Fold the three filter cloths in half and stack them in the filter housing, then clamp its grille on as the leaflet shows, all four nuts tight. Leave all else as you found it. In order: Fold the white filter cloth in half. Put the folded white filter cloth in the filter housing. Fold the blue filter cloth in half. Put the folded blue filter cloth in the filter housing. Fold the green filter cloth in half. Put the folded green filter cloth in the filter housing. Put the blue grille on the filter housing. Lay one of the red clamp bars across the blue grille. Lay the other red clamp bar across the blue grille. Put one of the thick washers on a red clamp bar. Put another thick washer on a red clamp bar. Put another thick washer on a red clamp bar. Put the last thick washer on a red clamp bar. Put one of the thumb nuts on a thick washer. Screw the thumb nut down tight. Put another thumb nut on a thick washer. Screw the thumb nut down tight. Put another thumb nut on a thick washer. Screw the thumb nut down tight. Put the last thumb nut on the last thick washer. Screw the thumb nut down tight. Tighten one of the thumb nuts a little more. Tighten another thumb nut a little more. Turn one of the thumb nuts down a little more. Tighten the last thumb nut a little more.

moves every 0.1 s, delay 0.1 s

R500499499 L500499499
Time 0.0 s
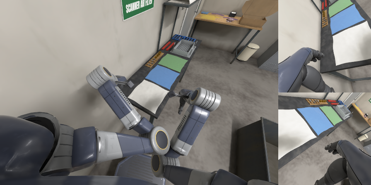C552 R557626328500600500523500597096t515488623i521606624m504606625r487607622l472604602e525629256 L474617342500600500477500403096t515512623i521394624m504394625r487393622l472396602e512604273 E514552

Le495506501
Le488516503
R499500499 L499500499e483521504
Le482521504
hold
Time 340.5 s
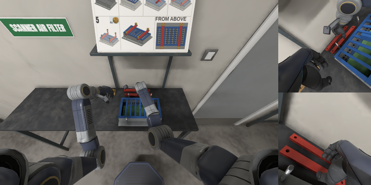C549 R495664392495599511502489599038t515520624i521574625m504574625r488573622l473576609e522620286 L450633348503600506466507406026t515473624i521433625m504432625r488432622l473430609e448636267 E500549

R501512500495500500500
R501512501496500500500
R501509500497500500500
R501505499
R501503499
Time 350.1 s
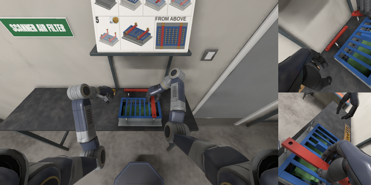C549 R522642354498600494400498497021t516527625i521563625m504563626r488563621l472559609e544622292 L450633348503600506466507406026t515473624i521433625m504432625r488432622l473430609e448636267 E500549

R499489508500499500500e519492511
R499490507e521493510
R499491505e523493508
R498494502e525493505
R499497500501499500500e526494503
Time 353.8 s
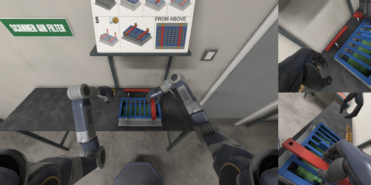C549 R522647351497600497400497495021t515527625i520563625m504563625r488562620l472559609e576619290 L450633348503600506466507406026t515473624i521433625m504432625r488432622l473430609e448636267 E500549

R500501499
R500501499
R500502499
R500502499
Rt498517495r501499500
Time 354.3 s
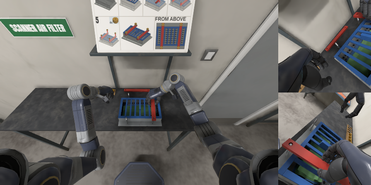C549 R522649351497600497400497495021t515527625i520563625m504563625r488562620l472559609e576619290 L450633348503600506466507406026t515473624i521433625m504432625r488432622l473430609e448636267 E500549

R500501499
R500502499
hold
hold
hold
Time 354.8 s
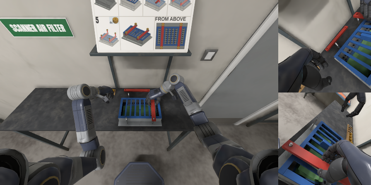C549 R522650351497600497400497495021t515527625i520563625m504563625r488563621l472559609e576619290 L450633348503600506466507406026t515473624i521433625m504432625r488432622l473430609e448636267 E500549

hold
R499499499
hold
R499499499500499500500
hold
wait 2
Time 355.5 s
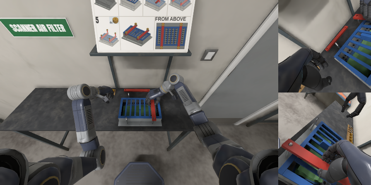C549 R521650351497600497400497494021t515527625i520563625m504563626r488563621l472559609e576619290 L450633348503600506466507406026t515473624i521433625m504432625r488432622l473430609e448636267 E500549

R500500499
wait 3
R500500498
R500501498
R500503499
R500503499
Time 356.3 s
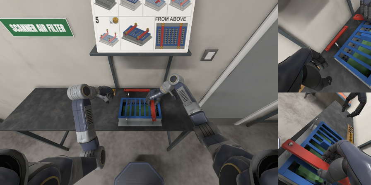C549 R521650351497600497400497494021t515527625i520563625m504563626r488563621l472559609e576619290 L450633348503600506466507406026t515473624i521433625m504432625r488432622l473430609e448636267 E500549

R499503499
R500503499
R500504498t500517496r499498499
R500504498
R500503499
